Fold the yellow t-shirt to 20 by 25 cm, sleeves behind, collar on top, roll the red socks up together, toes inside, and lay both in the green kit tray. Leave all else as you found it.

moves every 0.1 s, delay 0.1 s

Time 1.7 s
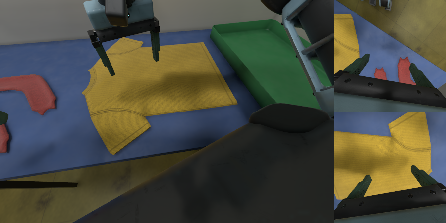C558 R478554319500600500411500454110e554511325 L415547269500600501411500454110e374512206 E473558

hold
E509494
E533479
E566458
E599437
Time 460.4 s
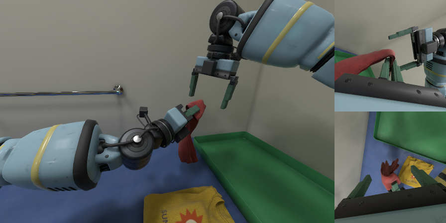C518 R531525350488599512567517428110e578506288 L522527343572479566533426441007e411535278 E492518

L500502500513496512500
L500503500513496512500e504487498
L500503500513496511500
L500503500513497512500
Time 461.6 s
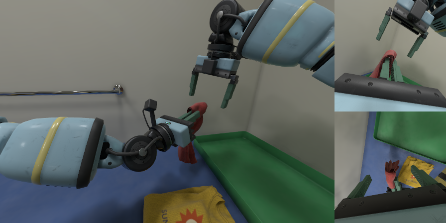C518 R531524350488599512567517428110e577506287 L522530343572479566566494425007e416520275 E492518

L500501500
hold
hold
hold
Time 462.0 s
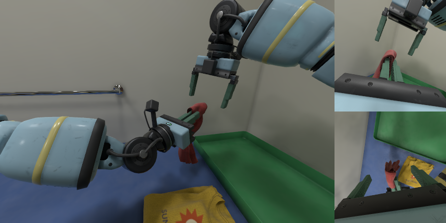C518 R531524350488599512567517428110e577506287 L522531343572479566568500427007e416519274 E492518

hold
hold
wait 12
L500501500504500504500
L500501501508499508500e498503501
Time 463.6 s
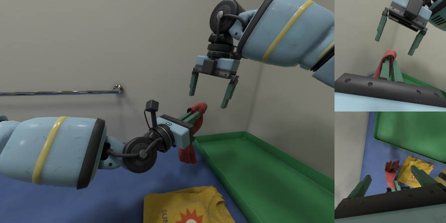C518 R531524350488599512567517428110e577506287 L522531343572479566568501427007e416519274 E492518

L501501500510498510500
L500502500510498510500e499501500
L500502500511499511500e498504501
L500502501511499511500
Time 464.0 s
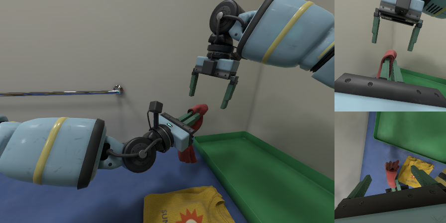C518 R531524350488599512567517428110e577506288 L522532343573480565568521430007e416519274 E492518

L500501500512498511500e501499500
L500502499512498511500e499503501
L500503500511498511500
L500502500512498511500e500500500
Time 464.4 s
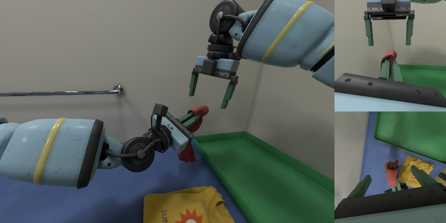C518 R531524350488599512567517428110e577506287 L522533343575482564565543437007e415520275 E492518

L500501500513499511500
L499502500512499511500e498499499
L500501500513498511500e498499499
L500502500513498512500e499501500
